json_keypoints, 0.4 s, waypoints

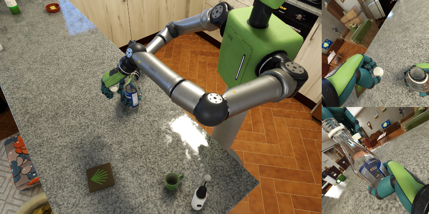R 537 -91 958, -21 92 -32, 97 23 2, 33, tips 19 23 122, 22 70 123, 5 71 124, -12 78 121, -27 84 109. L 621 -37 1103, 0 0 -100, -97 24 0, 19, tips 15 -32 124, 21 -71 126, 4 -61 125, -12 -61 121, -27 -63 109. Camera 644 638 1778, -20 -61 -77, -95 31 0
{"right": {"points": [562.0, -202.4, 995.9, 511.1, -97.5, 957.2, 562.3, -85.5, 958.1], "thumb": [19.0, 22.6, 122.1], "index": [21.7, 69.9, 123.4], "middle": [5.1, 70.6, 124.2], "ring": [-12.4, 78.4, 120.7], "little": [-26.8, 83.9, 108.8]}, "left": {"points": [621.0, -37.7, 1222.8, 601.6, -32.8, 1102.9, 639.7, -42.1, 1102.7], "thumb": [15.5, -32.1, 123.7], "index": [20.6, -71.4, 125.9], "middle": [3.8, -61.3, 124.7], "ring": [-12.5, -60.9, 121.2], "little": [-27.5, -63.5, 109.4]}}

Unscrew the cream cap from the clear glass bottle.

{"right": {"points": [561.2, -202.2, 989.6, 517.1, -95.9, 950.7, 554.0, -87.2, 951.0], "thumb": [17.8, 63.8, 106.1], "index": [19.7, 47.4, 117.3], "middle": [5.1, 61.8, 120.5], "ring": [-12.6, 70.2, 119.0], "little": [-27.2, 80.6, 109.2]}, "left": {"points": [628.3, -30.6, 1171.2, 617.0, -24.6, 1051.3, 637.8, -37.0, 1051.2], "thumb": [16.3, -46.1, 119.0], "index": [20.2, -58.8, 123.1], "middle": [4.2, -59.3, 124.0], "ring": [-12.5, -60.8, 121.1], "little": [-27.4, -63.4, 109.4]}}
